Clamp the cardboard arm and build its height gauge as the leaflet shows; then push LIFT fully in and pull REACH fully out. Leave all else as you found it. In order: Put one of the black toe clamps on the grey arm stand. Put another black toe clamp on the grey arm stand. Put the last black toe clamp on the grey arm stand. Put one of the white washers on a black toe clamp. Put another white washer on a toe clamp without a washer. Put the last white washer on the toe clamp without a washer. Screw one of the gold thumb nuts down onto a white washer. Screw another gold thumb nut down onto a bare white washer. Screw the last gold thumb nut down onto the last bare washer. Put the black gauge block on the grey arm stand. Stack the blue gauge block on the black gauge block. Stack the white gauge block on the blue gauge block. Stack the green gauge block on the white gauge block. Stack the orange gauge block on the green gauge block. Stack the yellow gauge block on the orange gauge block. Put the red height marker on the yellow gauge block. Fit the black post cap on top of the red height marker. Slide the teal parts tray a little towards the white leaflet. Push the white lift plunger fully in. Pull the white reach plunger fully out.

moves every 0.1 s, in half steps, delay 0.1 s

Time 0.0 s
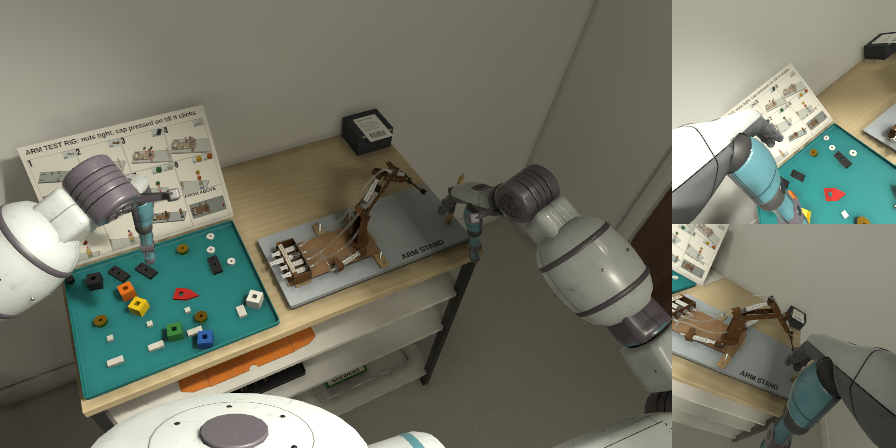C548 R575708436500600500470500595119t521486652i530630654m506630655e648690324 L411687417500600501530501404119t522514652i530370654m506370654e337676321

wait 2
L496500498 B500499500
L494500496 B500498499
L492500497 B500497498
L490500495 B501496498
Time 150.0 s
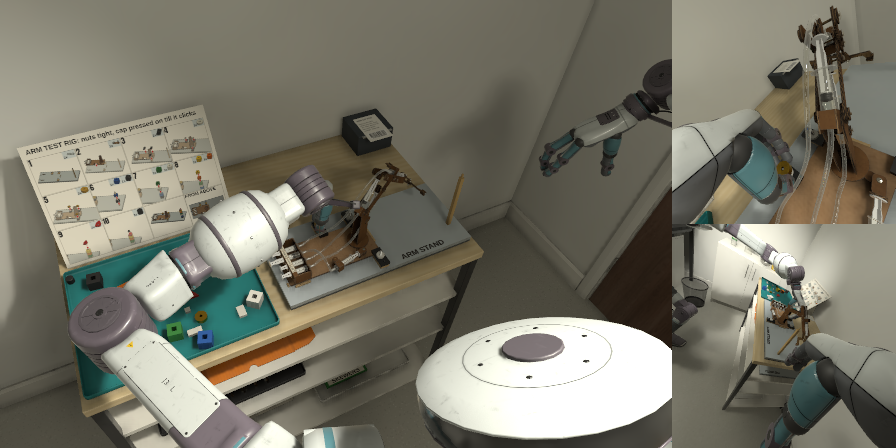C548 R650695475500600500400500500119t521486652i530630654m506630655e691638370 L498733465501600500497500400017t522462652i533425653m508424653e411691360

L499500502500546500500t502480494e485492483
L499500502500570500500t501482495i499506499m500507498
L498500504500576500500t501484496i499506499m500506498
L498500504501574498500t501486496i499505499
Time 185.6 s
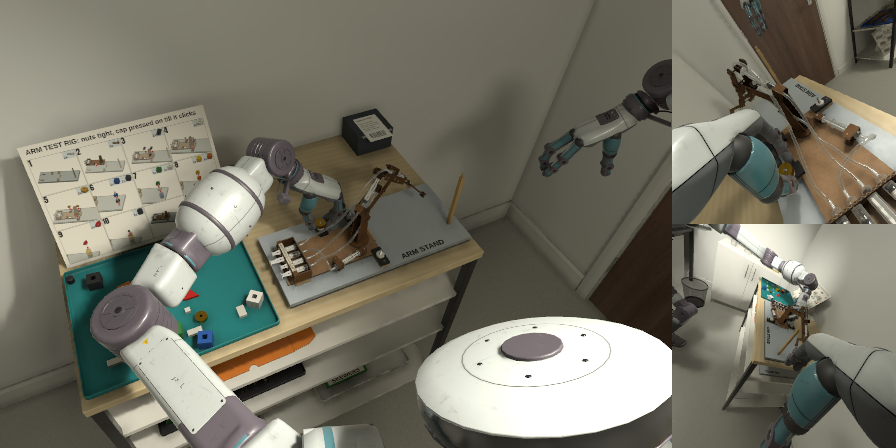C548 R650695475500600500400500500119t521486652i530630654m506630655e691638371 L498733466499600500409499459023t525467654i534424654m509422654e417696366

L503502499503424499500t501498499
L503500499503428499500
L501500498503430499500t501497499
L500498500502426501500e496490498
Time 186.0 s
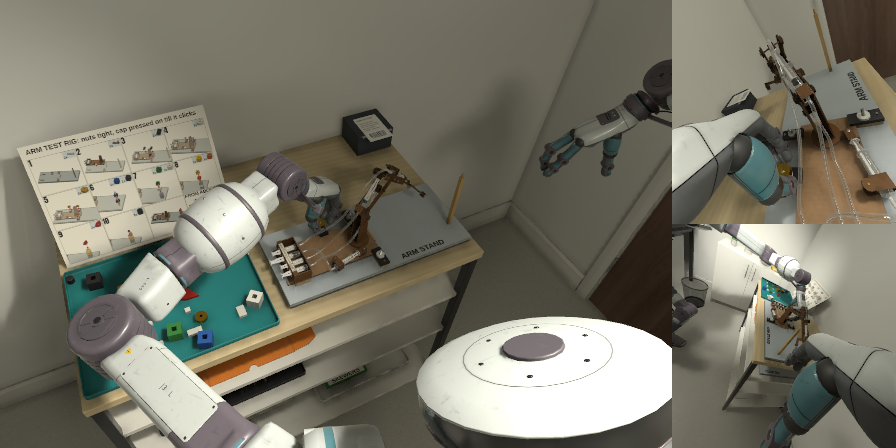C548 R650695475500600500400500500119t521486652i530630654m506630655e691638370 L498733466501600500445500417024t525466653i534423654m509420654e410693359

L500500500502422501500t497499500i500497501m500499501
L502498501502436501500t496501500i500500501m500503500
L502500501501460503500t497497500i500500501m500501500
L500502500501502503500t500486497i499506499m499506498
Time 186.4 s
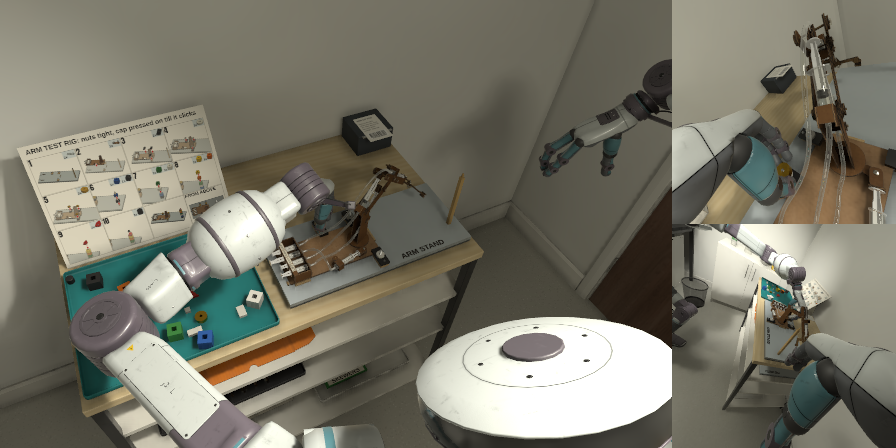C548 R650695475500600500400500500119t521486652i530630654m506630655e691638371 L498732466501600501491501400024t522466653i534421655m509421654e411693360

L500502500499550502500t502476493i498511496m499510496e486492486
L498500499500574500500t502477493m499510496
L498500504501576498500t500480494i499506498
L500500504501574498500t499482495m500509497
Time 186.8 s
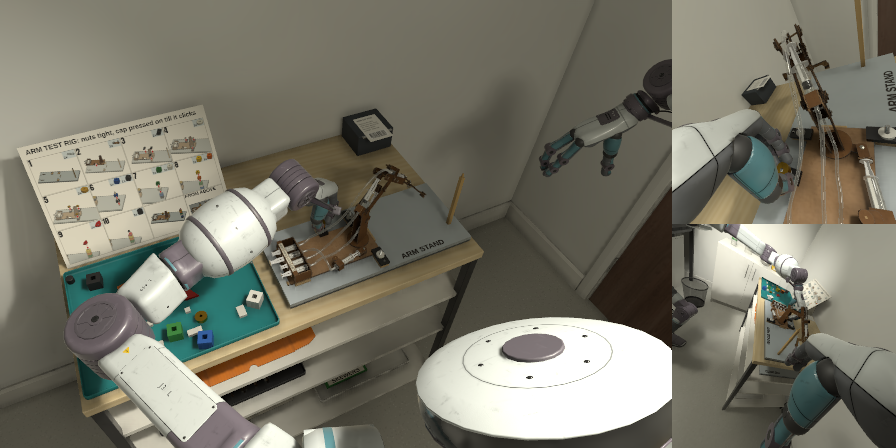C548 R650695475500600500400500500119t521486652i530630654m506630655e691638370 L498733465500600501457501410015t524461652i533428653m508423654e409692358

L500500504500572500500t499482495i500504499m500508497
L500500504500574500500t499483495i500503499m500507498
L500500506499578497500t499485496i500502500m500506498e531508535
L501500507499584497500t498487497i500501500m500505499
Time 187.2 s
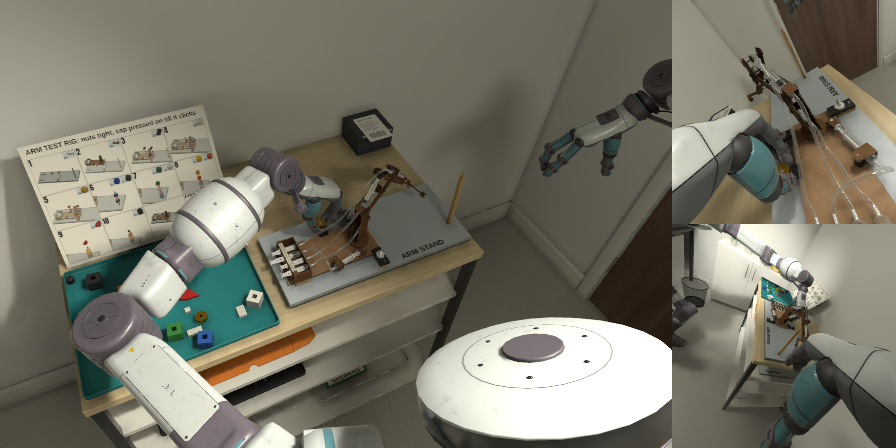C548 R650695475500600500400500500119t521486652i530630654m506630655e691638371 L498733465499600501416500446016t525462653i533428653m509423654e411694360

L504500506500590500500t497489497i499500500m500504498
L506500507500576500500t498494498i500501499m500502499
L506500507498548499500t499500500i500501500m500500499
L507500505498504499500t499500500i501500500m500499500e508494508
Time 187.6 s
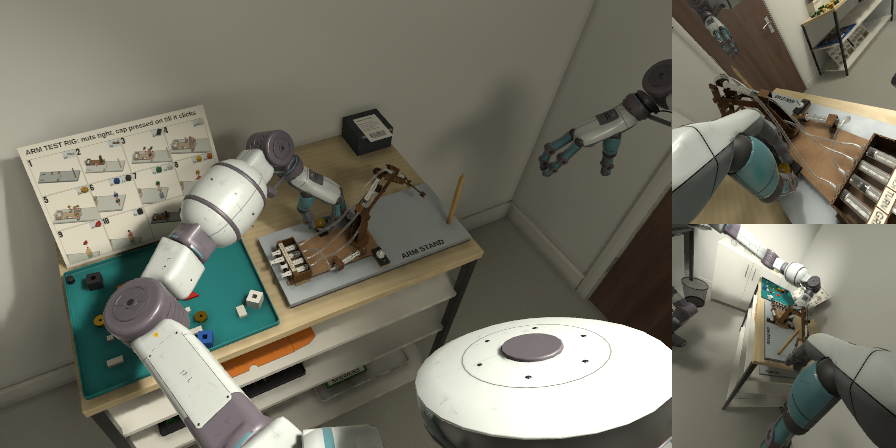C548 R650695476500600500400500500119t521486652i530630654m506630655e691638371 L498733465500600502400500500018t527464653i533427653m509424654e421696370

L505500504498450499500i500499500m500498500e467492471
L501500503500420500500t498498499
L500502500500414500500t498498499i499498500m500498500
L502500501503418499500i500498500m500498500
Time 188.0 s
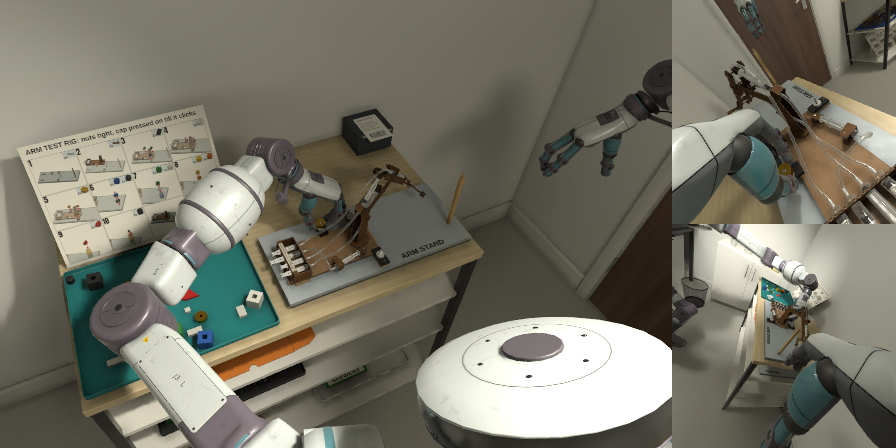C548 R650695475500600500400500500119t521486652i530630654m506630655e691638371 L498733466500600500407500462022t525466653i534426653m509422653e417695366

L502498501503424499500e465480464
L501498498503428499500
L501500498503428499500
L501500498502428501500
